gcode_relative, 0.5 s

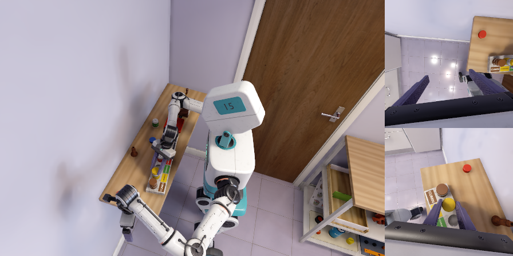R 407 21 98, 25 37 -89, 82 -57 -1, 42. L 441 370 235, 0 0 -100, 0 -100 0, 128. Base. Camera 258 752 1335, -2 -65 -76, -99 -7 9

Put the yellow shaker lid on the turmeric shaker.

T1 G91 G1 X-0.4 Y-0.3 Z-11.5 A0.0 B0.0 C0.0 S34.2
